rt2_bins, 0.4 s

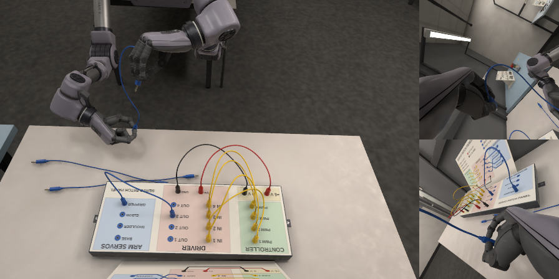R 628 -25 117, -37 88 -29, 90 26 -35, 0, tips 16 35 108, 22 55 109, 5 45 63, -12 43 56, -28 40 51. L 676 38 385, 48 -47 -75, 1 85 -52, 3, tips 15 -38 124, 22 -59 125, 5 -53 125, -11 -50 122, -29 -52 110. Base. Camera 1213 189 839, -61 2 -79, -1 100 4

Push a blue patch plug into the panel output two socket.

0 123 156 100 144 156 125 254 128 126 129 128 130 129 128 128 128 128 128 128 128 128 128 136 90 159 127 108 111 255 128 123 126 128 131 127 128 129 128 128 128 128 128 128 128 128 128 128
